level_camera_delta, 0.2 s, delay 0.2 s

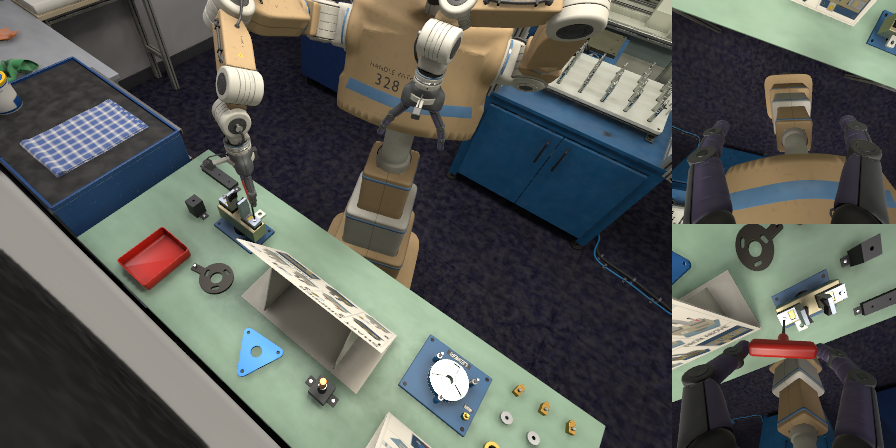R -190 749 625, 1 100 -1, -41 1 91, 73, tips 0 -47 146, 0 43 146. L 218 588 674, 0 100 0, -95 0 31, 126, tips 0 75 146, 0 -74 147. Base. Camera 1004, 5 82 57, 100 -6 0

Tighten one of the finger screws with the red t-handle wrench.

R499500498499392501485t500533493i500455487 L500500500 B500500500
